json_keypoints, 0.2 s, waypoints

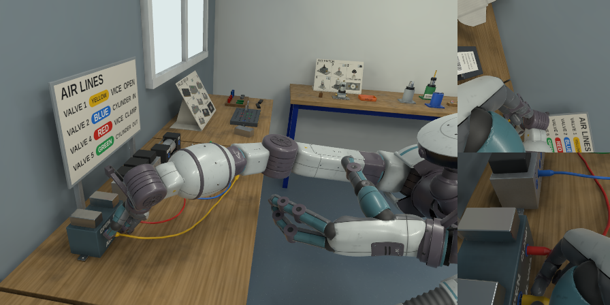R 1076 -79 49, 62 15 -77, -32 -85 -42, 0, tips 22 44 132, 28 71 136, 9 56 78. L 638 219 394, 34 -93 16, -87 -24 43, 119, tips 21 14 152, 30 -130 154, 6 -130 154. Base. Camera 829 668 657, -9 -91 -41, -100 8 5
{"right": {"points": [1001.7, -96.4, 141.9, 1079.3, -70.1, 53.7, 1072.9, -87.0, 45.3], "thumb": [22.5, 44.2, 132.3], "index": [27.6, 70.9, 135.7], "middle": [9.0, 56.1, 78.1]}, "left": {"points": [597.7, 330.7, 374.4, 577.7, 202.5, 423.2, 698.7, 236.3, 363.9], "thumb": [21.4, 13.5, 151.9], "index": [29.9, -129.6, 153.6], "middle": [5.8, -130.1, 154.5]}, "base": [0.0, 0.0, 0.000]}

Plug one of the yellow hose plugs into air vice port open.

{"right": {"points": [1011.0, -99.5, 139.8, 1088.8, -73.0, 51.8, 1082.2, -90.5, 43.1], "thumb": [27.9, 63.7, 121.9], "index": [31.1, 51.4, 122.6], "middle": [9.0, 56.0, 78.2]}, "left": {"points": [599.5, 330.3, 373.6, 579.5, 202.1, 422.5, 700.5, 235.9, 363.0]}, "base": [-0.1, 0.0, 0.000]}
